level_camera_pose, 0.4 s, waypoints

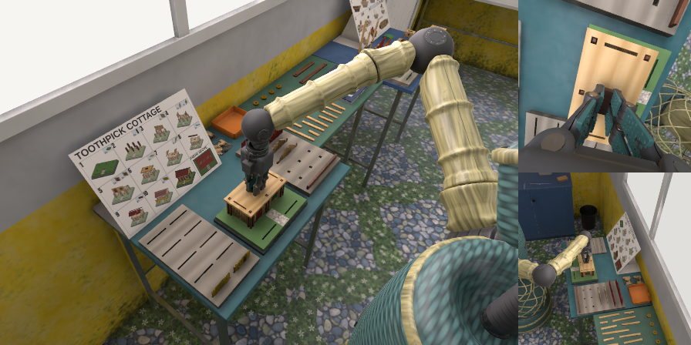R 14 769 677, 0 100 0, 79 0 -61, 13. Camera 890, 2 72 69, 100 -3 0
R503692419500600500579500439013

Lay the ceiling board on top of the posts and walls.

R503692419500600500579500439026
